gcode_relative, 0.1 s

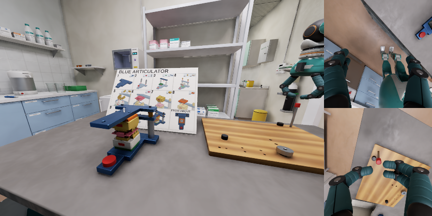R 361 -707 138, 0 0 -100, -97 25 0, 20, tips 0 -19 130, 12 18 131, -12 18 130. L 398 227 232, 0 0 -100, 0 -100 0, 126, tips 0 75 145, 12 -74 147, -12 -74 147. Base. Head -24 14. Camera 193 -38 208, 88 -39 -25, -41 -91 0

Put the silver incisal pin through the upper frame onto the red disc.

T1 G91 G1 X-0.3 Y-0.2 Z-4.0
